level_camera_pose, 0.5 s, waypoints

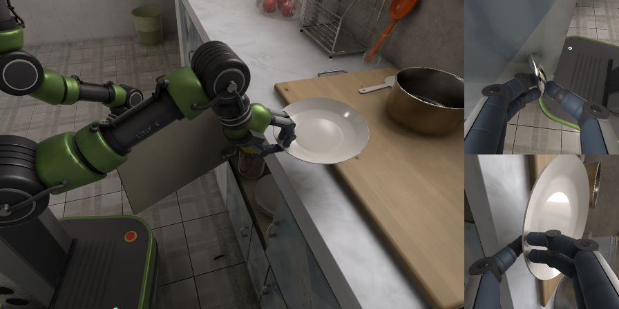R 129 405 455, 79 53 31, 49 -85 19, 0, tips 0 -23 149, 12 -8 133, -12 -9 132. L -332 723 645, 28 71 -65, -94 8 -32, 1, tips 0 11 145, 12 -5 146, -12 -8 145. Camera 924, 2 71 70, 100 -3 0
R532601364579553531549415519000t500500500i500500500m500500500 L417681411528571435406508468001t500500500i500500500m500500500

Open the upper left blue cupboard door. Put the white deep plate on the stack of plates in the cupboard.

R524601364577554533550416521000t500516496i500488488m500488489 L417680412530570435407508465006t500504500i500497500m500497500
